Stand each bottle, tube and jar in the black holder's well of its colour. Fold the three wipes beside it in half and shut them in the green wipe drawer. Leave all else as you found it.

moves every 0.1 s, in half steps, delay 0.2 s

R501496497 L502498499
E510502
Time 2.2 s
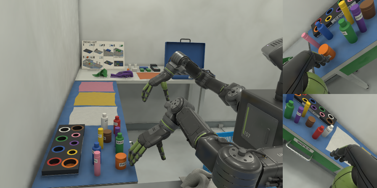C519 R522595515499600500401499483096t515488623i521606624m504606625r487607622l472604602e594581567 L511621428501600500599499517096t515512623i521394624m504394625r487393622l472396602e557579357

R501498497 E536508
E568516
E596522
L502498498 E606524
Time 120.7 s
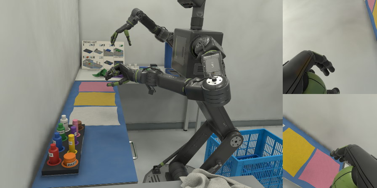C519 R468545646499600500401499483096t515488623i521606624m504606625r487607622l472604602e540531698 L466576507412546486538548421035t514478624i524428625m506428625r490460566l478461560e568558438

L551566447551448455500
L553560454543450459500
L549550463536456466500
L545542470528462472500
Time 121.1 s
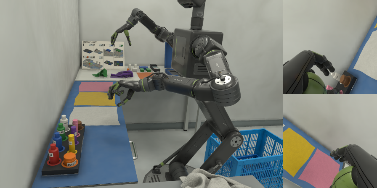C519 R468545646499600500401499483096t515488623i521606624m504606625r487607622l472604602e540531698 L476594494446583486582549471035t514478624i524428625m506428625r490460566l478461560e575556437

L539532475520468476500
L532522481515474483500
L522516487509482488500
L514508493506490493500
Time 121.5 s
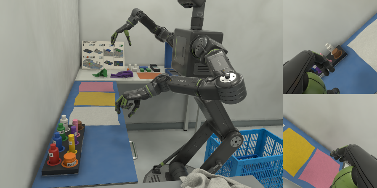C519 R468545646499600500401499483096t515488623i521606624m504606625r487607622l472604602e540531698 L487604487468595494595532506035t514478624i524428625m506428625r490460566l478461560e579554437

hold
hold
hold
hold
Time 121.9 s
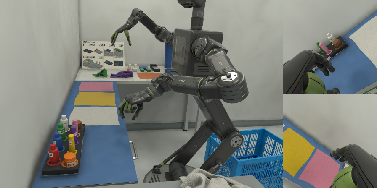C519 R468545646499600500401499483096t515488623i521606624m504606625r487607622l472604602e540531698 L491607485474597496595526516035t514478624i524428625m506428625r490460566l478461560e579553436

L500500500
hold
L500500500
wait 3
Lt500503501i500495501m501498501r500500501
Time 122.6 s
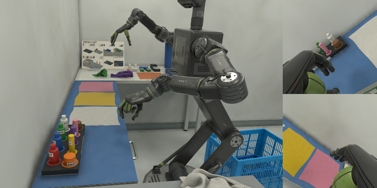C519 R468545646499600500401499483096t515488623i521606624m504606625r487607622l472604602e540531698 L490607485474597496595526516035t514478624i524428625m506428625r490460566l478461560e579553436

Lt500514502i499487502m500489502r500503512l501501504
Lt501525501i498475501m499479502r498488541l501499526
Lt501527498i497475498m498474500r497461553l497476546
Lt501520496m498479499r497435539l492441538
Lt500511497i499492497m499486498r500453516l492438515
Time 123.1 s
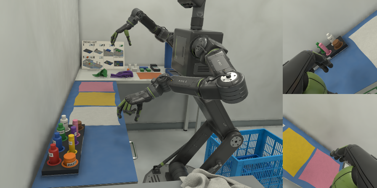C519 R468545646499600500401499483096t515488623i521606624m504606625r487607622l472604602e540531698 L490607486474597496595526516073t515497626i523407628m505412627r489458596l480463577e579553436

Li500493498r501476500l497464498
Lr500488498l500488495
L502500500t500492502i500501500m500504500r500498498l501502501
L512508503500500502500t500483502i500512501m500512500r500508499l500506503
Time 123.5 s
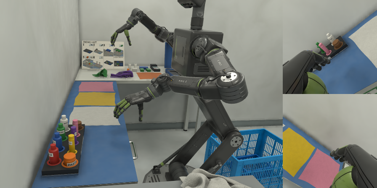C519 R468545646499600500401499483096t515488623i521606624m504606625r487607622l472604602e540531698 L490607486474597496595526516096t515512623i521397625m504394625r488401623l472401605e579553436

L525518508499500506500t500484501i500513500m500512500l500505502
L532524510498500508500t500489500i500510500m500511500r500511500l500509503
L534526511498500508500t500490500i500510500m500512500r500511500l500512502
L534526513500500508500t500488500i500512500m500512500r500511500l500512501
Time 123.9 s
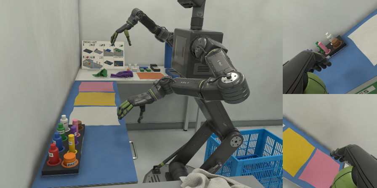C519 R468545646499600500401499483096t515488623i521606624m504606625r487607622l472604602e540531698 L494610487472596495594529516074t515496625i521409625m504406625r488406622l472407608e581553437

L532526512500500508500t500488500i500510500m500512500r500511500l500508499
L530526512498500508500t500490500i500511500m500512500r500512500l500509499
L531528510498500508500t500495500i500503500m500508500r500508500l500503500
L529530509500500508500t500497499i500504499m500501499r500506500l500504500
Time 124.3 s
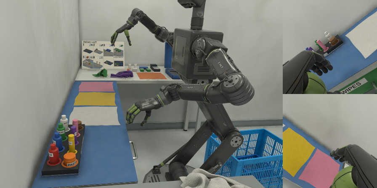C519 R468545646499600500401499483096t515488623i521606624m504606625r487607622l472604602e540531698 L500615489466594494592535516047t515483625i521421626m504421626r488420622l473421609e584555437

L525534508500500508500t500498500i500505500m500504500r500504500l500503500
L516536508499500506500t500499500i500503500m500501500e504524509
L511540507t500495499i500503500m500503500l500501500
L503540503t500498500
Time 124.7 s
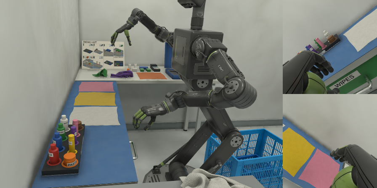C519 R468545646499600500401499483096t515488623i521606624m504606625r487607622l472604602e540531698 L506622491460592493590540516036t515479624i521428625m504427625r488429622l472427609e587559439

L498540501t500495499i500504499
L494540500t500500501i500501500
L492540498t500495499i500503500m500502500
L492538498t500502500i500499500m500501500
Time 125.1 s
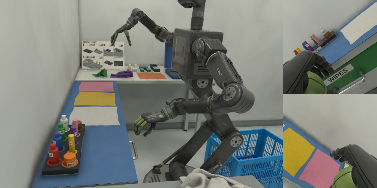C519 R468545646499600500401499483096t515488623i521606624m504606625r487607622l472604602e540531698 L506631492460591493590541515030t515475624i521431625m504429625r488430622l472427609e588565441

L492536498t500502500i500499500
L492530498
L494524500
L496512499
